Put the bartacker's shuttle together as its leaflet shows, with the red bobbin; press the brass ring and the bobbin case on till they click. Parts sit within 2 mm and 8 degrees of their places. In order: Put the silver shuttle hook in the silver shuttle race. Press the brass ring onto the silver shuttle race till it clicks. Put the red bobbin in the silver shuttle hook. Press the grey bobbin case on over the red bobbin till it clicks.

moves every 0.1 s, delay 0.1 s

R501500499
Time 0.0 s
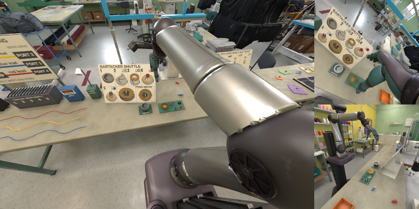C551 R498574368500600500479500598096t515488623i521606624m504606625r487607622l472604602e535525257

Rm500498500
Ri498500500m500481499r500489501l500498501
R501499500i496500500m500456485r500458494l502476507
Ri495500500m502445462r502437467l506446496
Rm502459456r503449447l507439468
Ri498500500m502482469r502477457l505461455
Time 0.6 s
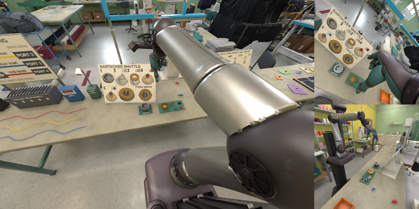C551 R498574368500600500479500598076t515488623i517605624m505552599r488550603l476562606e535525258

Rl501489465
Rm500499494r500500496l500500486
Rt500501500i500499500m500500495r500501495l500501493
R504506501500498500500t500512501i500489501
R509515503500495500500t500514501i500488501
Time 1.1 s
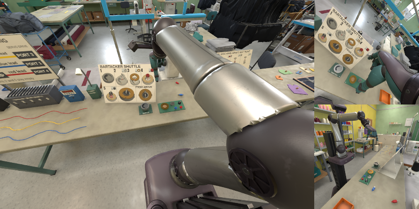C551 R498574368500600500478500598070t515489623i516604624m506543575r490540568l478538561e535525258

R516530507500490500500t500513499i500485495
R522543512500485500500t500511493i500486488
R528555515500482500500t500513485i500487483
R531563517500480501500t501511485i501490488
R533568518500480501500t501511489i501490494
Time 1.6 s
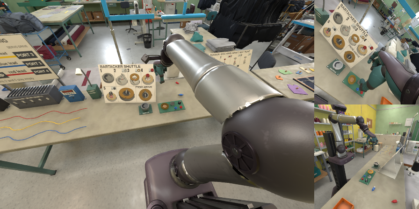C551 R504588372500600499463501593034t516512614i516579610m506543574r490540566l478539559e535524261

R534570519501480500500t501514495i501490499
R534570519501479500500t501513498i501491500
R534570518501479500500t500505498i500498498m500500499r500500499
R534570517501479500500t500498500i501495500m500500501r500499500
R533570517501479500500t501503500m500500501r501500500
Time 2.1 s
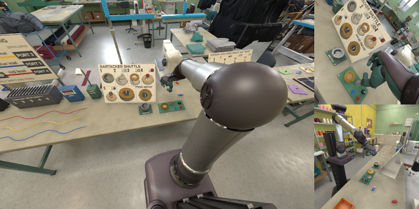C551 R517615379500600499439501579013t517527606i517568607m506543573r490540566l478539559e533525278

R532571517501479500500t500499500i500496500m500501500r500500499
R531571517501479500500t501509497i502490496m500500497r500500497l501501498
R528568515501479500500t500501500i500498500m500501500r499500500l501500500
R525562512501479501500t501506498i501494498m500500499r500500499l500500499
R519552509501480501500t500499501i499504502m500500502r500500502l500500502
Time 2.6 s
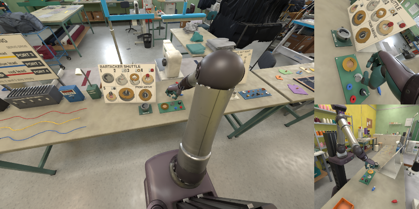C551 R528643386501600499419501559006t517531605i519560606m506544573r490540565l479539558e538532305

R514541506501484500500l500500501
R508528503501489500500t500498502
hold
R501506500500497500500
hold
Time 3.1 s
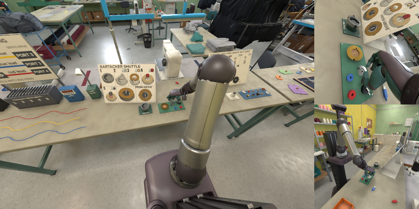C551 R533656388500600500410500544008t518531607i518563608m506543574r490540566l478539560e545542319

hold
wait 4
R501499498
hold
hold
hold
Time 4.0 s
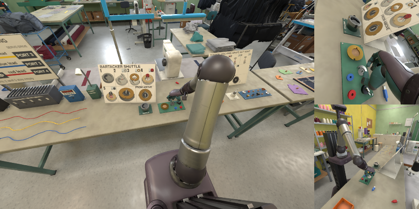C551 R533657388500600500410500543008t518531607i518563608m506543574r490540566l478539560e545542320

R500499499
R500500499
R500503499500502500500
R501505498500503500500
R501507498
R501507498
R500507499
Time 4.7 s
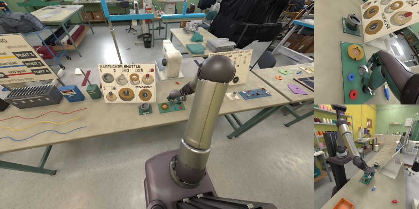C551 R533658388500600500411500545008t518531607i518563608m506543574r490540566l478539560e546542320

R500507499
R500508499
R500508499
R500507499
hold
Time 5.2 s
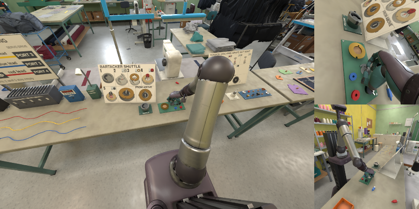C551 R533661387500600500411500545008t518531607i518563608m506543574r490540566l478539560e547544322

R500501499
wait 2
R501498499
R501496498
Ri499501501
hold
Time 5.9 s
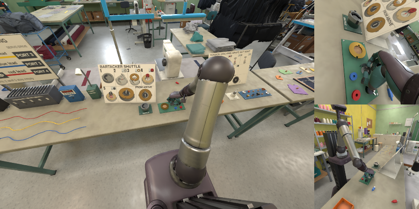C551 R533662387500600500411500545008t518531607i518563608m506543574r490540566l478539560e547544322

hold
hold
Rt500505500i501494500
hold
Ri501494500
Ri501494500
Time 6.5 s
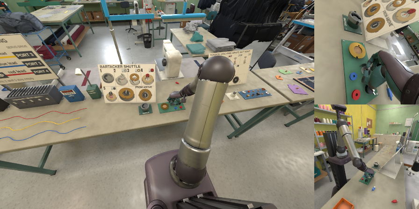C551 R533661387500600500411500545001t518535607i518559608m506543574r490540566l478539560e547543321

Rt500501500i501494500
Rt500501500i501494499
Rt500503500i500497499
hold
Rt500502498i500497498
Rt500502497i501496497m500500498r500500498l500500499
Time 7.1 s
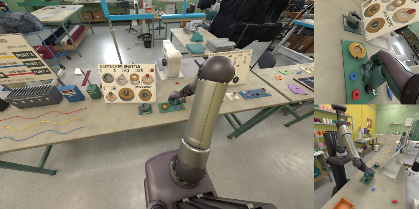C551 R533661387500600500411500545000t518537607i519552608m506543574r490540566l478539560e547543321

Rt500503497i501494497m500500497l500501498
Rr500500497
Rt501505498m500500498r500501498l501501498
Rt501506497i501495497m500500498r500501498l501500498
Rt501507497i501494497m500500498r500501498
hold
Rt501508496i502493496m500500498r500500498l500500499
